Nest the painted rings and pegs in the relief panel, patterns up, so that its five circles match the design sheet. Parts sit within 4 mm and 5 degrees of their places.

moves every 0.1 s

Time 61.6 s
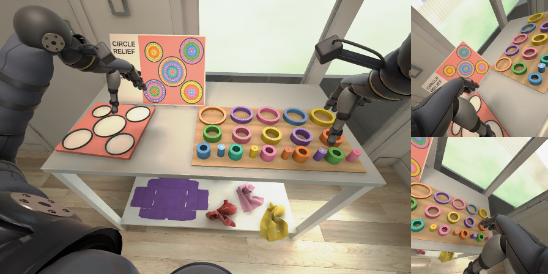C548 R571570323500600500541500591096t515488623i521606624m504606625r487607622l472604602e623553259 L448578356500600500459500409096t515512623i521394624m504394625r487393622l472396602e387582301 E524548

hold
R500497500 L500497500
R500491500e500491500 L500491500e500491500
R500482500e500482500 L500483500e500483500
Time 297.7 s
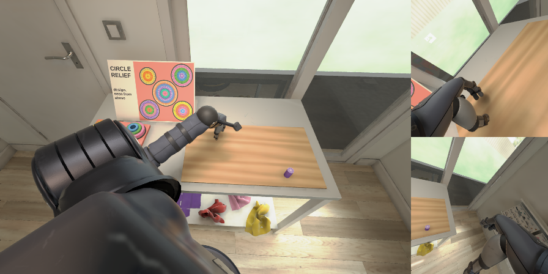C552 R603569286500600500576500565096t515488623i521606624m504606625r487607622l472604602e623551206 L519659376500600499459500409040t515481625i524426625m506426625r490460566l479461560e443626310 E549552

L553500483500515499500
L552500479500515500500
L552499477500515500500
L551500476500514499500
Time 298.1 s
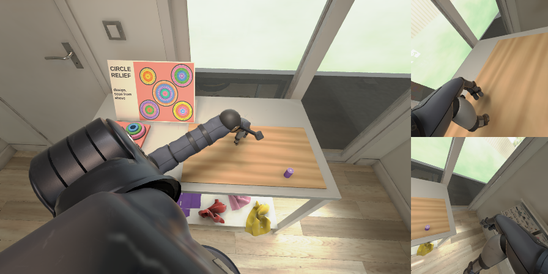C552 R603569286500600500576500565096t515488623i521606624m504606625r487607622l472604602e623551206 L542659368500600499440499420040t515481625i524426625m506426625r490460566l479461560e457627314 E549552

L549500474500514499500
L548500471500514500500
L547500469500514500500
L546500468500514499500
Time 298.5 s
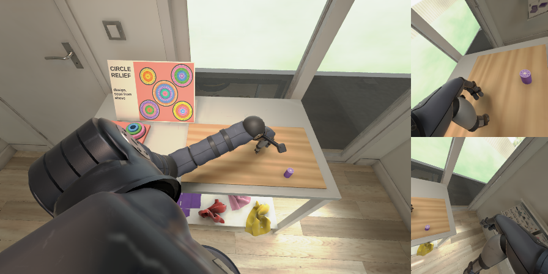C552 R603569286500600500576500565096t515488623i521606624m504606625r487607622l472604602e623551205 L563659356500600499425499434040t515481625i524426625m506426625r490460566l479461560e471628315 E549552

L545500467500513499500
L542500467500512500500
L538500468500512500500
L531499472501510499500e521496500
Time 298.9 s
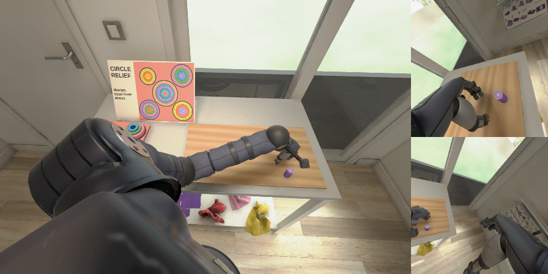C552 R603569286500600500576500565096t515488623i521606624m504606625r487607622l472604602e623551206 L581659342499600500414499450040t515481625i524426625m506426625r490460566l479461560e484628313 E549552

L523499478500507499500e515496503
L513500488500504500500
L505500496
L500500499
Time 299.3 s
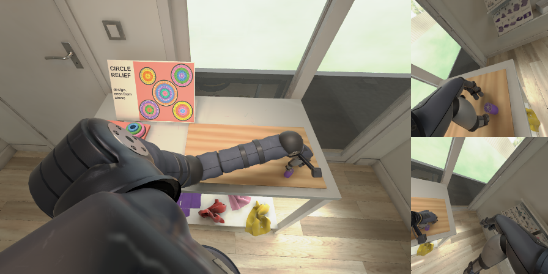C552 R603569286500600500576500565096t515488623i521606624m504606625r487607622l472604602e623551206 L588659336499600500410500456040t515481625i524426625m506426625r490460566l479461560e488626313 E549552

hold
hold
hold
L500509501
L500517501
